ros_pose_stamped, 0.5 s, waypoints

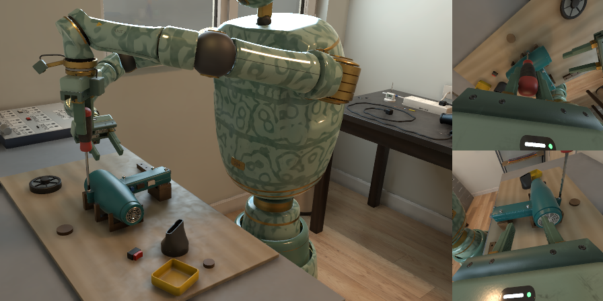R 472 -158 120, 0 91 -42, 100 1 1, 56. L 570 -48 242, 1 0 -100, -73 -69 0, 29. Base. Camera 926 902 586, -58 -72 -37, -79 61 4
right_pose: {position: {x: 0.4723, y: -0.1580, z: 0.1196}, orientation: {x: -0.592, y: -0.601, z: -0.382, w: 0.377}}
right_gripper: {position: 0.0555}
left_pose: {position: {x: 0.5696, y: -0.0482, z: 0.2421}, orientation: {x: -0.919, y: 0.395, z: -0.004, w: 0.000}}
left_gripper: {position: 0.0288}
base: {forward: 0.0000, left: 0.0000, turn_left: 0.000}

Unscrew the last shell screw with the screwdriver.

right_pose: {position: {x: 0.4727, y: -0.1581, z: 0.1195}, orientation: {x: -0.592, y: -0.601, z: -0.382, w: 0.377}}
left_pose: {position: {x: 0.5698, y: -0.0499, z: 0.2401}, orientation: {x: -0.981, y: -0.196, z: -0.002, w: 0.000}}
left_gripper: {position: 0.0012}
